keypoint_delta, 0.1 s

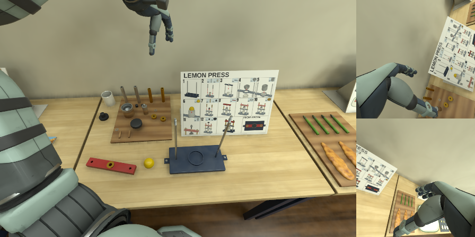R 399 104 245, 0 100 0, 44 0 90, 81, tips 13 -10 103, 18 89 104, 3 90 105, -11 90 102. L -47 190 439, 0 100 0, -44 0 -90, 81, tips 13 9 104, 20 -85 105, 5 -88 105, -8 -33 56. Base. Head 26 49. Camera 1479, 0 76 65, 100 0 0

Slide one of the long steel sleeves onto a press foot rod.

R500500500 L485521517507499514494499487t500490501i500511500m500510500r500500500 B500500500 E499500
